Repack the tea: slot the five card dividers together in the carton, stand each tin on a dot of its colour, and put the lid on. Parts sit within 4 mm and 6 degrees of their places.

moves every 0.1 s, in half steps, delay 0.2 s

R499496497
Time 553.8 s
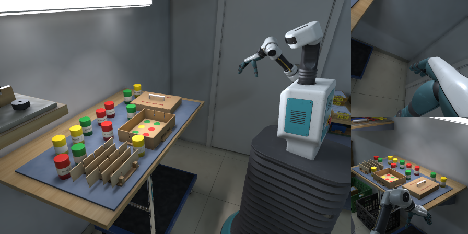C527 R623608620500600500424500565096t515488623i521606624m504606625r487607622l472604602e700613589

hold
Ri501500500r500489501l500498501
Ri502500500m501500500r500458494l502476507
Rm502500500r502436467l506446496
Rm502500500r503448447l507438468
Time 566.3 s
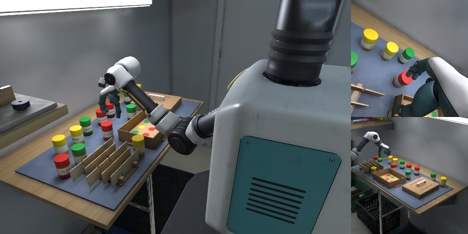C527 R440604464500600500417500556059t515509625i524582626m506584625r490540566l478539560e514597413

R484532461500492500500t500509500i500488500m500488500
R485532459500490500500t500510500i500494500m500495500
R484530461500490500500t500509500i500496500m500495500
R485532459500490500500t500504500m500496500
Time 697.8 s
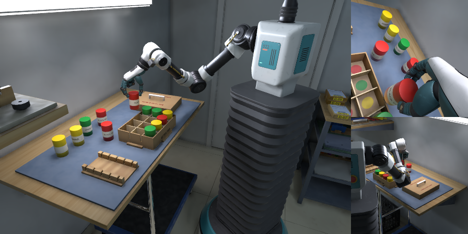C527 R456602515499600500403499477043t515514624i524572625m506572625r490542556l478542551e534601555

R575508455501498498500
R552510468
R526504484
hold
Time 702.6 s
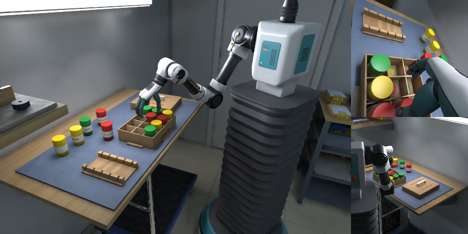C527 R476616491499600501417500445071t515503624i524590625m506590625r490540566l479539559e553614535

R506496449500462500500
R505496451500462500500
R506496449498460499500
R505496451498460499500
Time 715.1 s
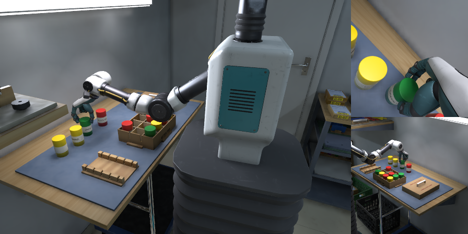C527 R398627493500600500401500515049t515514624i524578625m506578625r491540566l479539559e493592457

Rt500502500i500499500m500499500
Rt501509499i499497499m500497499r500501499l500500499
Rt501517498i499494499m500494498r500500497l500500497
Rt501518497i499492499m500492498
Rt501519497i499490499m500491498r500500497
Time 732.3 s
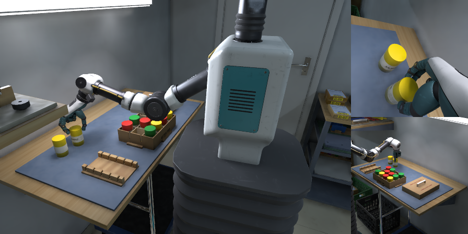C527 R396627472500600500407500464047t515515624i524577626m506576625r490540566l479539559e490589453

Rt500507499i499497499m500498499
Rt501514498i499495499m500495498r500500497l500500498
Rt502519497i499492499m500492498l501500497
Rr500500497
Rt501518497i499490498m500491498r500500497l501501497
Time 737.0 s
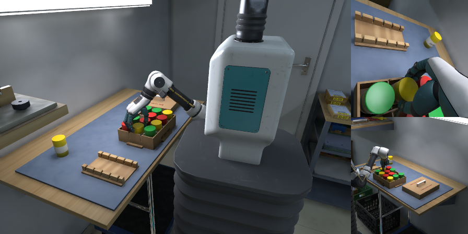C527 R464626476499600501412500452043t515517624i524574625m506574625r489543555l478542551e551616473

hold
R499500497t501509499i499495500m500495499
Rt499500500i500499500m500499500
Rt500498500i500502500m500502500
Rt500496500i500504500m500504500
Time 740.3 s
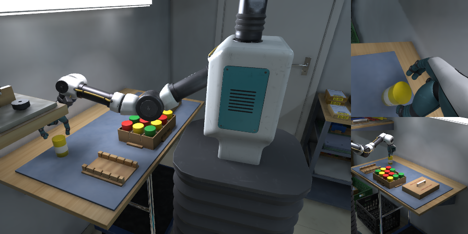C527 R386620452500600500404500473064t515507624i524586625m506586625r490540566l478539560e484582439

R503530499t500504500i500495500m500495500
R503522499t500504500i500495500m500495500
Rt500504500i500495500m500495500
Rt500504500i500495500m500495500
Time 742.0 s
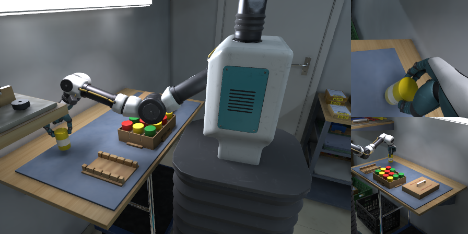C527 R391619456499600500404500473043t515516624i524575626m506574625r490541559l479540553e486586440

R583450562
R584450560499500497500
R584450560r499501499l500501499
R584454560
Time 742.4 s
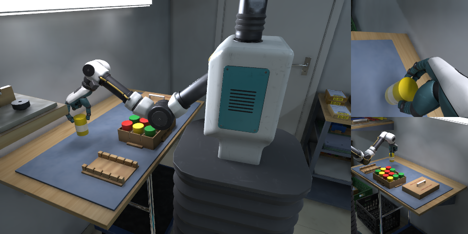C527 R408609468499600500403499474043t515516624i524574626m506574625r490542557l478541551e494595446

R586462564501502498500
R590474566
R592486567
R591496569
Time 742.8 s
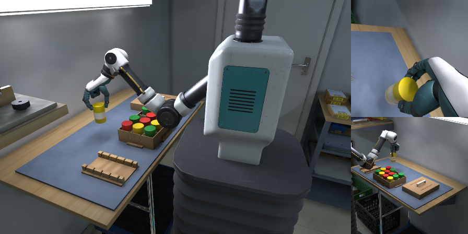C527 R425601481500600500403500475043t515516624i524574626m506574625r490542556l478541551e501600458

R589500568498502499500
R588502565
R584502560
R579502556500500500500
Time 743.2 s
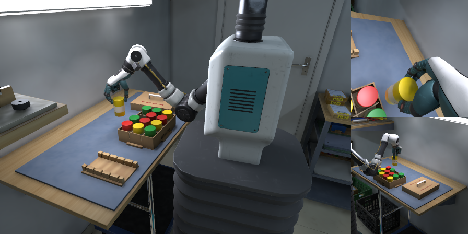C527 R443601495500600500403500476043t515516624i524575626m506574625r490542556l478541551e519604479

R569500549
R560500542
R542498528
hold
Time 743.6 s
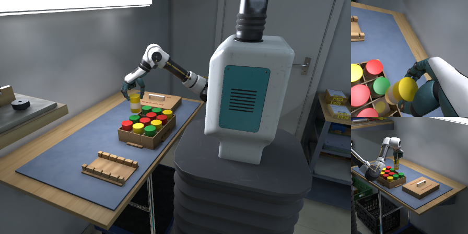C527 R458602507500600500403500476043t515516624i524575626m506574625r490542556l478541551e547594503

hold
hold
hold
R500498500
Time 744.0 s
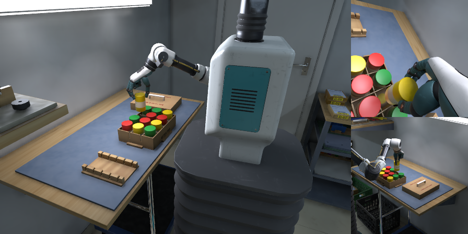C527 R462602509500600500403500476043t515516624i524574626m506574625r490542556l478541551e559584511

hold
R501508498
R499526497
R499540497498500499500
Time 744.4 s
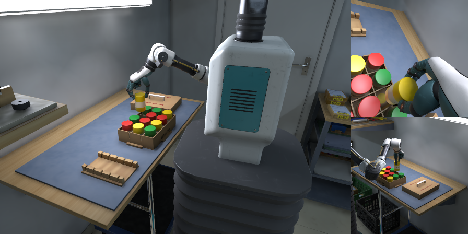C527 R462602510500600500403500476043t515516624i524574626m506574625r490542556l478541551e559583511

R498544499
R499540497
R499540497
R499544497
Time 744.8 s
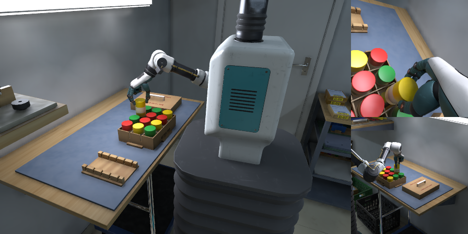C527 R462611510500600499403500476043t515516624i524574626m506574625r490542556l478541551e560588508

R501554498
R502552496
R499544497
R499526497
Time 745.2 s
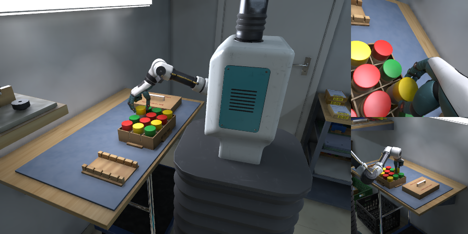C527 R462621510500600499403500476043t515516624i524574626m506574625r490542556l478541551e560594504

Rt502519497m500492498r500501499
hold
hold
R499500497t502513498i499493499m500494499
Rt500504500i500498500m500498500
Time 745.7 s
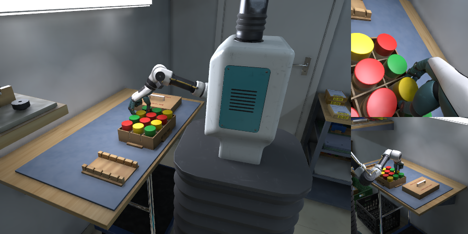C527 R462626510500600499403500476043t515516624i524575626m506574625r490543556l478542551e560597500

Rt500499500i500501500m500501500
Rt500497500i500504500m500503500
R501498498t500495500i500506500m500506500r500499501l500500501
R499490497i500506500m500507500r500497503l500500503
R499468497t500499500i499503500m500504500r500498506l500499503
R500448500500502500500r500498506l501498506
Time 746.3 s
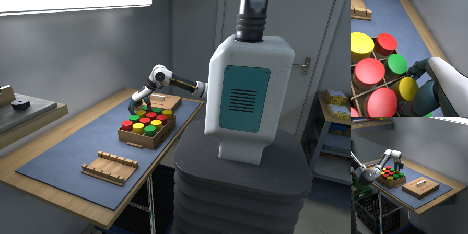C527 R462626510500600499403500476052t515512625i524580626m506579626r490542556l478542551e560597500

R504450511500512500500r500500503l501499503
R504466522500524500500r500500502
R508484533500534500500r500500502l500500502
R508494538500538500500
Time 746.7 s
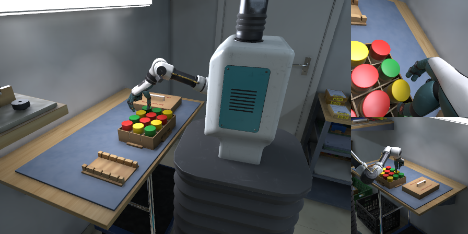C527 R463618511500600499402500481055t515512625i523582626m506582626r490540562l478540556e561593505

R510498539500540500500r500500502
R508500538502540501500r500500502l500500501
R509500536503540499500l501500501
R509500536501540498500
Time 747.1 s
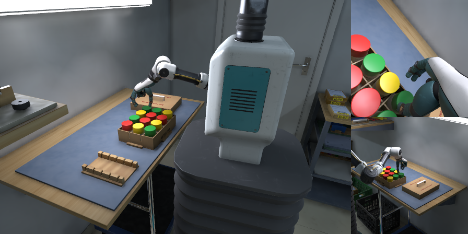C527 R465617519500600499400500508055t515512625i523582626m506582626r490540564l478540558e565588508

R508500538500540500500
R510502539500540500500l500499501
R510502539501540498500
R510500539503540499500
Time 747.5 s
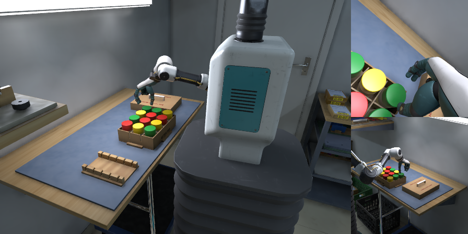C527 R466618527500600499406500535055t515512625i523582626m506582626r490540566l479540559e567588507

R508498538503540499500
R508500538500538500500
R508500538500540500500
R510500539501540498500
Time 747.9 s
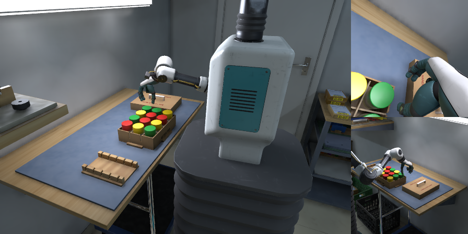C527 R469618535500600499420500560055t515512625i523581626m506582626r490540566l478539560e565591505

R509500536501540498500
R509500536503538499500
R510500539503540499500
R510500539500540500500
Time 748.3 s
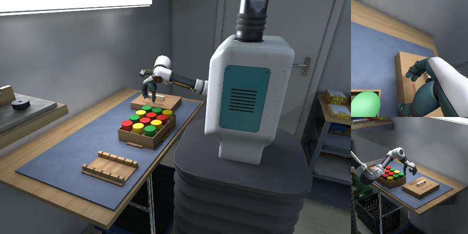C527 R470619544500600499440501580055t515512625i523581626m506582626r490540566l478539560e560595503

R509500536500540500500
R509498536501538498500
R508498538503538499500
R510498539503538499500
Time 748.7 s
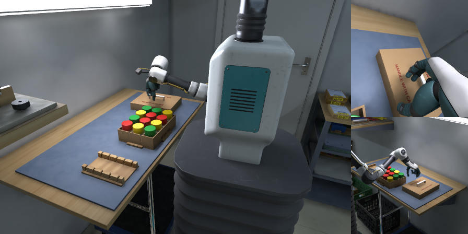C527 R472620552499600499465501594055t515512625i523581626m506582626r490540566l478539560e553598500

R510500537501540498500
R510498537500540500500
R509500536500540500500
R510498539503540499500
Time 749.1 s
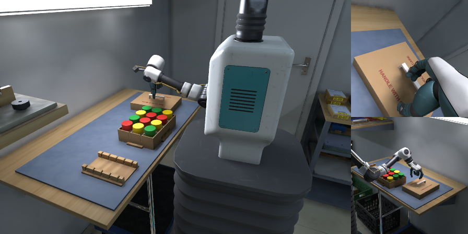C527 R474620560500600499492501600055t515512625i523581626m506582626r490540566l478539560e545598498

R510500539501540498500
R510498537501538498500
R510498530501532498500
R507498522502526501500
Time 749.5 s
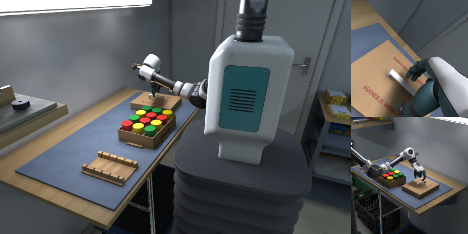C527 R476621569500600499520501598055t515512625i523581626m506582626r490540566l478539560e535596498

R504498511502514501500
hold
hold
hold
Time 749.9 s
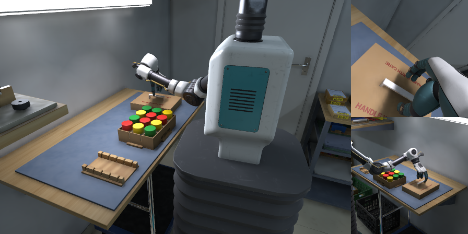C527 R477621573500600500535500594055t515512625i523581626m506582626r490540566l478539560e528593498

R503500499t500505500i500495500m500495500
R503506499
R502508496t500505500i500495500m500494500
R502508496t500504500i500494500m500494500
R502508496t500504500i500494500m500494500
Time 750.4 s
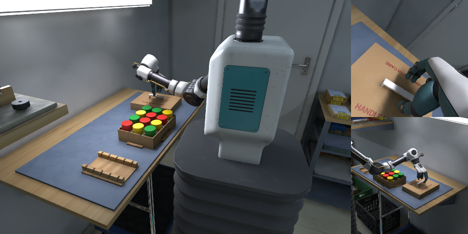C527 R477622573500600500534500594047t515516625i523577626m506577626r490540566l478539560e528594498

R502508496t500504500i500494500m500494500
R501508498t500505500i500494500m500494500
R501508498t500505500i500494500m500494500
R502508496t500505500i500494500m500494500
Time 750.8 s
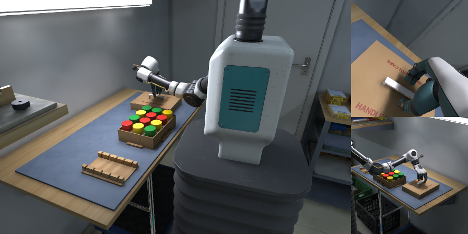C527 R477625573500600500534500594035t515520625i523570626m506570626r490540566l478539560e529594497

R502508496t500505500i500494500m500494500
R502504496t500505500i500494500m500494500
Rt500506500i500494500m500494500
Rt500506500i500494500m500494500
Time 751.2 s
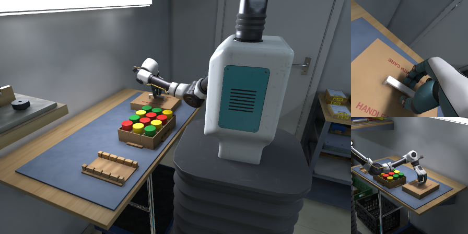C527 R477627573500600500534500594022t515526625i523563626m506563626r490540566l478539560e529595497

Rt500506500i500494500m500494500
Rt500506499i500493499m500496499
Rt500504499i500497499
Rt501510497i499496498m500496497r500500499l500501498
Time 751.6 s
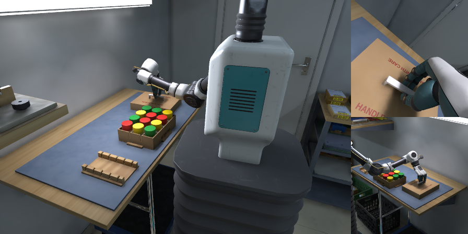C527 R477627573500600500534500594011t515531625i524557626m506557626r490540566l478539560e529595497

Rt501516495i498494497m500494497r500500497l501500497
Rt501517494i498493497m500493496l501501497
Rt501516495i498492497m500492497r500500497l501501497
Rr500500497
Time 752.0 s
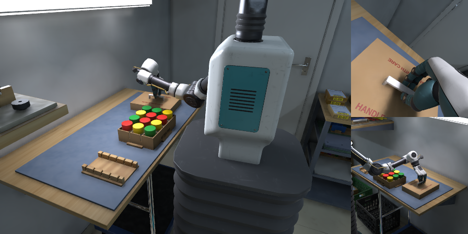C527 R477627573500600500534500594009t515532625i524556626m506556626r490540564l479539558e529595497

Rl500500498
Rm499492496r500500497l500500498
hold
Ri499492497r500501497l500501498
hold
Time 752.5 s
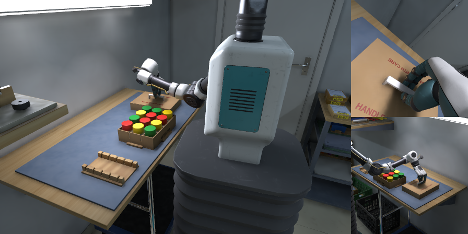C527 R477627573500600500534500594009t515532624i523556626m507556626r490540560l479540554e529595497

hold
R500478496t502516495r500501498l500501498
R502460492500496500500
R501448485502488501500
R501448476500478500500r500502499
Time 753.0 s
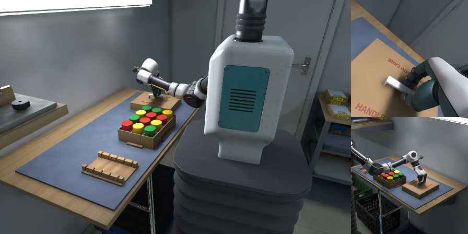C527 R477626573500600500534500594009t515532624i524556625m507556626r490541557l478541552e529595497

R501444471500472500500
R500442469500470500500
R499440466500468500500
R499444462500468500500
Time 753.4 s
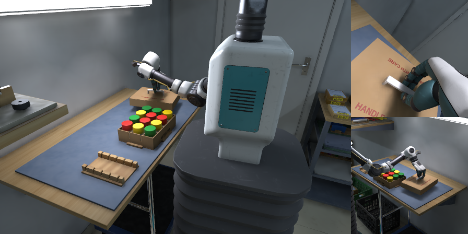C527 R477616569500600500522500598009t515532624i524556625m507556626r490543556l478542551e534595499

R498450459500468500500
R499462454500468500500
R496474446498468499500
R497484440498468499500
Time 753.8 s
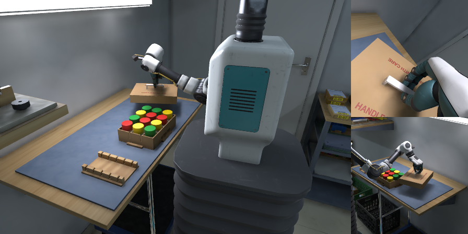C527 R477606562500600501499499600009t515532624i524556625m507556626r490543556l478542551e541593502

R497492436499468502500
R498496434499468502500
R496496433500468500500
R494496432500468500500
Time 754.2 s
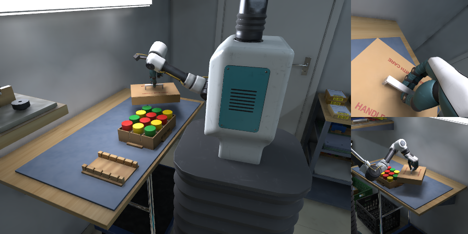C527 R476603551500600501477500597009t515532624i524556625m507556626r490543556l478542551e550593504

R493496434500468500500
R494496432498468499500
R494496432498468499500
R494498432497468501500
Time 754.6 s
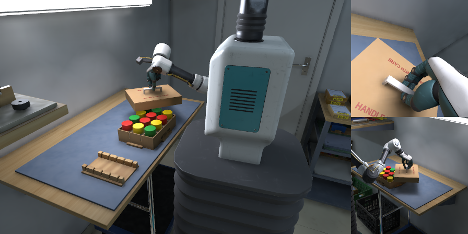C527 R475603537500600501455499590009t515532624i524556625m507556626r490543556l478542551e557593504

R493498434499468502500
R493496434500468500500
R494496432500468500500
R494498432500468500500
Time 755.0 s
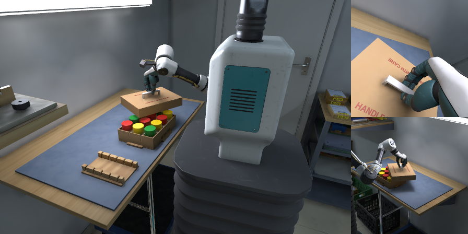C527 R474603524500600500436500577009t515532624i524556625m507556626r490543556l478542551e561593504

R491498433500468500500
R491498433498468499500
R492496436498470499500
R494498441500474500500
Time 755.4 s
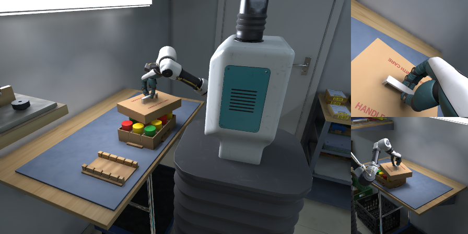C527 R474603511500600501421499561009t515532624i524556625m507556626r490543556l478542551e561599499

R494498450500478500500
R496496460500482500500
R497496476
R498498490498496499500
